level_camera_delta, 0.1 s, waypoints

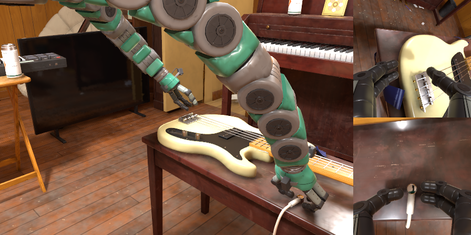R 305 494 671, 33 89 31, 69 0 -73, 27, tips 0 -23 129, 12 21 130, -12 21 130. L 51 417 1196, 70 71 -11, 36 -49 -80, 51, tips 0 35 146, 12 -33 147, -12 -33 147. Camera 1001, 0 37 93, 100 1 0

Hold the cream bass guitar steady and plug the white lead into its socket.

R500501500500500500490t500505500i500495500m500495500 L499500500501501501501t500500500i500500500m500500500
